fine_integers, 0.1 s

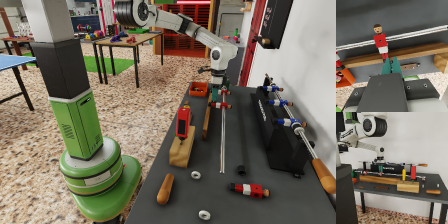R 700 120 949, -1 0 -100, 0 -100 0, 8. Base. Camera 693 -782 1366, -23 83 -50, 96 26 0
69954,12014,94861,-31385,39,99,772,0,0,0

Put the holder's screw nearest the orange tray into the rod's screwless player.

73895,13650,95538,-31381,27,49,502,1,0,2
